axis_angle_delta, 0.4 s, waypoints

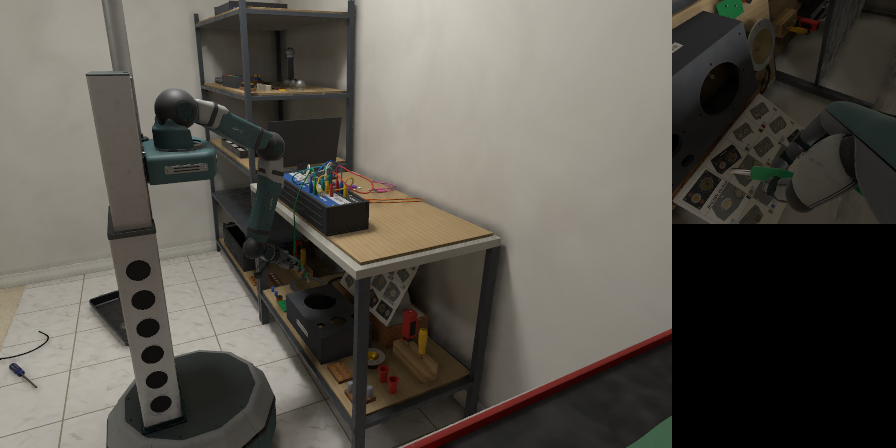R 460 103 582, 78 -36 -52, 34 93 -14, 1, tips 15 34 124, 16 57 125, 6 44 69. Base. Camera -73 -1338 1339, 40 85 -35, 91 -42 0

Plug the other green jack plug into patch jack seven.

position: -1.9 0.2 2.8; rotation: 0.37 0.92 -0.13 4.0; gripper: 0.0; thumb: 0.2 2.1 -0.8; index: 0.4 -2.1 -0.9; middle: 0.0 0.0 -0.4
base: 0.0 0.0 0.0
